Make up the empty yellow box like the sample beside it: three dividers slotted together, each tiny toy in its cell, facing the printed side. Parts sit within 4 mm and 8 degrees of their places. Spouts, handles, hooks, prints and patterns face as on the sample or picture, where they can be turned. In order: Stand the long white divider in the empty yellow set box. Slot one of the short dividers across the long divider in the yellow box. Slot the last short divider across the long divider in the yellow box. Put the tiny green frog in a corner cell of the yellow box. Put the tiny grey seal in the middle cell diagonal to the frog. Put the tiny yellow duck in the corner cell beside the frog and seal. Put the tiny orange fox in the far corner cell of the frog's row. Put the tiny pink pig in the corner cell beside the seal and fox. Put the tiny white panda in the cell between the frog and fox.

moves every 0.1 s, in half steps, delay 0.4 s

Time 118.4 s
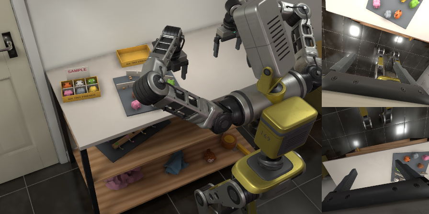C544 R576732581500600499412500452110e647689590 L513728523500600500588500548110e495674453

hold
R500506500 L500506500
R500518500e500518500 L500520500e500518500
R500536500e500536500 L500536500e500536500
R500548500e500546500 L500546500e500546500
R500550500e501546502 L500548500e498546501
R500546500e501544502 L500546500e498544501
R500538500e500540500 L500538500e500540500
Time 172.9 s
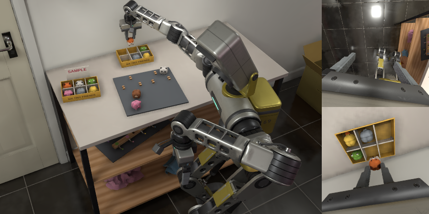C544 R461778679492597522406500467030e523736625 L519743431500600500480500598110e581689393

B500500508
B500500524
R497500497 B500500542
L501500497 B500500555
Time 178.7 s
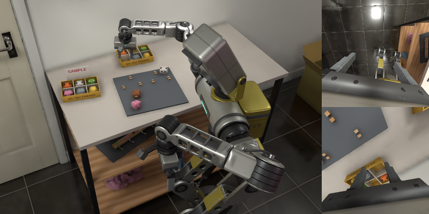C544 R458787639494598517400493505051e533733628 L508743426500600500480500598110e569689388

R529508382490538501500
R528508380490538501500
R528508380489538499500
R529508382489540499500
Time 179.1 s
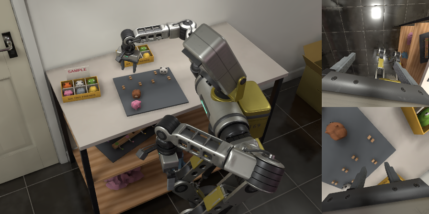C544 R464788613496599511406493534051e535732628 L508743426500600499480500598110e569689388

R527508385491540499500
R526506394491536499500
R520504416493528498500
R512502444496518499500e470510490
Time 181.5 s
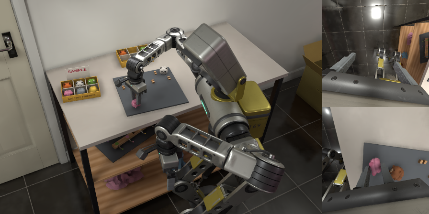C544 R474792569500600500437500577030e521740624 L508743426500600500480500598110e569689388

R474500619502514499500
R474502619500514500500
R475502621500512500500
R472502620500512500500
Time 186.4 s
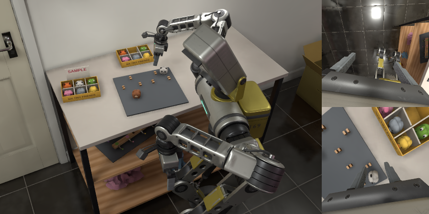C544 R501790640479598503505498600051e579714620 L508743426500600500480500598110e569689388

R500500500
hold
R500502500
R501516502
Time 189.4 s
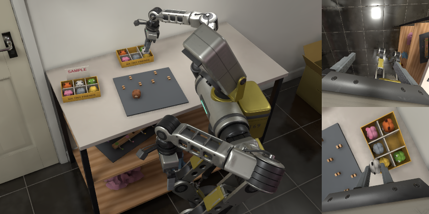C544 R479784665476597498482498598030e554724628 L508743426500600500480500598110e569690388

R465512536504490501500
R481508520
R494504506
hold
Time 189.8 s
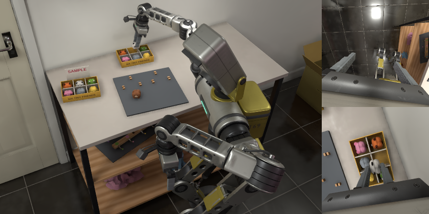C544 R467786677475597496469496595030e531734627 L508743426500600500480500598110e569690388

hold
hold
hold
R500524500
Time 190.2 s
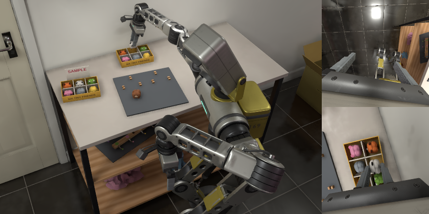C544 R465787679475597497467495594030e524737625 L508743426500600500480500598110e569690388

R500546500
R500554500499500498500
R500550500
R500536500
R502520499
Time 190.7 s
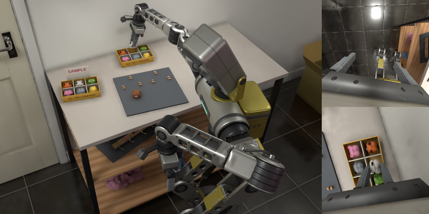C544 R464790679475597497467494594030e524738625 L508743426500600500480500598110e569690388

R500508500
R500502500
hold
hold
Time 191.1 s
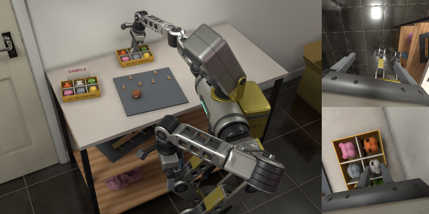C544 R465800679476597497467495594030e523741625 L508743426500600500480500598110e569690388

R500502500500500500508
hold
R500500500
hold
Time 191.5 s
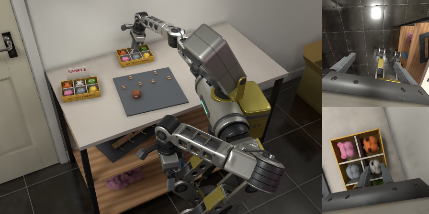C544 R465800679476597497467495594030e523741625 L508743426500600500480500598110e569690388

R500494500
R500466500
R504436499
R520422492501500496500
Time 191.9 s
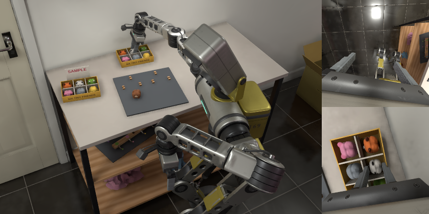C544 R465800679476597497467495594037e523741625 L508743426500600500480500598110e569690388

R543422483501500491500
R561426475501500489500
R570434470502500487532e583460512
R559448473500500487500e562476504
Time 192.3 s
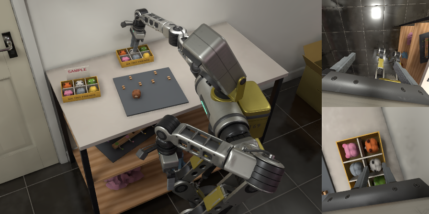C544 R465791679476597497467495594038e527737626 L508743426500600500480500598110e569690388

R542464481500500492500
R522482489
R507494496499500498500
R500500500
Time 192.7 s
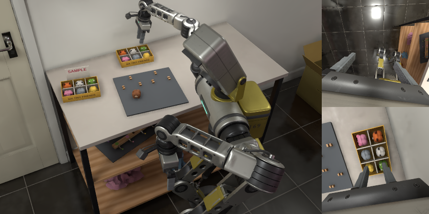C544 R478775673485599499467496594055e544728629 L508743426500600500480500598110e569689388

hold
hold
hold
hold
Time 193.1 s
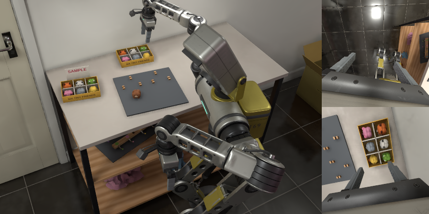C544 R482772671488599499467497594070e546727629 L508743426500600500480500598110e569689388

hold
hold
hold
hold
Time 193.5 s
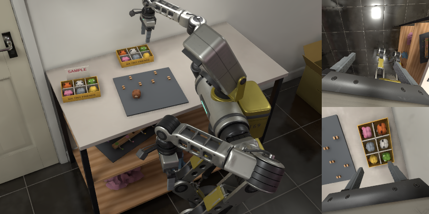C544 R482772671488599499467497594070e546727629 L508743426500600500480500598110e569689388

hold
hold
hold
hold
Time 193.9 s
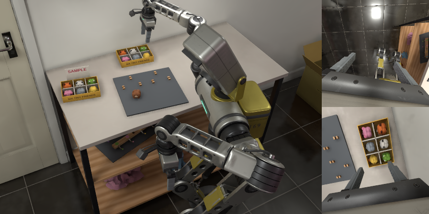C544 R482772671488599499467497594070e546727629 L508743426500600500480500598110e569689388

done
